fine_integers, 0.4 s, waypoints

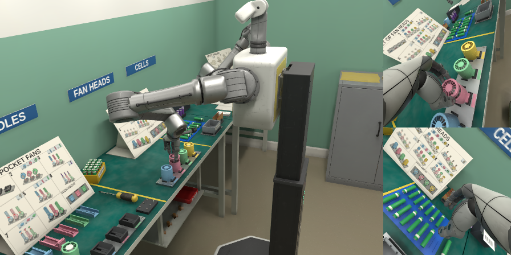R 573 -499 168, 0 0 -100, 96 26 1, 56, tips 13 15 134, 25 87 136, 7 87 136, -11 43 71. L 434 38 91, -1 0 -100, -72 70 0, 45, tips 14 -20 134, 26 -81 135, 7 -81 135, -11 -47 60. Base. Camera -234 1318 863, 37 -84 -40, -92 -39 -4
57323,-49932,16775,19066,24948,90,5612,1267,1452,13400,2549,8664,13593,697,8705,13556,-1074,4318,7110,43426,3765,9140,12205,-28876,2,4505,1358,-2010,13400,2554,-8149,13525,658,-8122,13489,-1066,-4665,6042,0,0,0

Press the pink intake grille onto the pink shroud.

57333,-49925,16771,19067,24952,94,5627,1290,1412,13410,2550,8646,13592,693,8651,13552,-1078,4363,7057,43388,3752,7738,12181,-28822,88,3058,1658,-6212,11900,2291,-5811,12938,611,-6023,12786,-1065,-4672,6042,-3,1,-1
